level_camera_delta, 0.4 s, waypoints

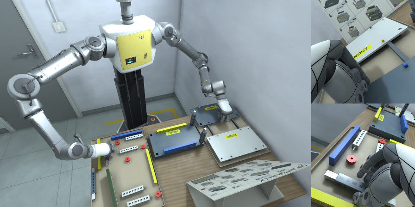R -301 844 461, -7 95 29, 97 0 25, 30, tips 15 28 134, 26 74 136, 7 74 135, -11 43 72. L 413 839 663, 6 98 -20, -27 21 94, 0, tips 22 -47 87, 18 -52 135, 7 -47 80, -11 -44 71. Base. Camera 871, -2 71 71, 100 2 0

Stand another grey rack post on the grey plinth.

R500504500500500500501t500501500m500500501r500500500 L500500500t500500500i500500500m500501501r500500500 B500500500
